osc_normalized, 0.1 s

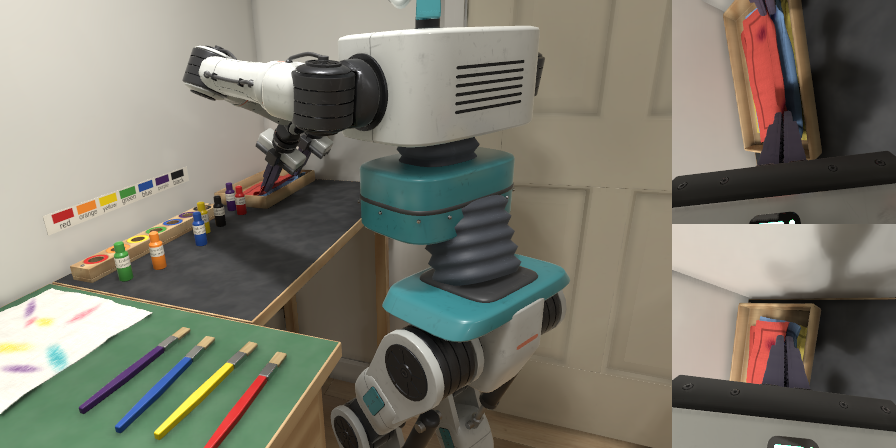R 725 -103 49, 62 6 -79, -70 -41 -58, 2. L 635 50 47, 63 5 -78, -70 -41 -59, 3. Base. Camera -541 647 397, 77 -54 -34, -59 -80 -5

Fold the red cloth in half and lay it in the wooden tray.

[0.006, 0.003, 0.003, 0.000, 0.000, 0.000, 0.78, 0.006, 0.003, 0.003, 0.000, 0.000, 0.000, 0.79, 0.000, 0.000, 0.000]
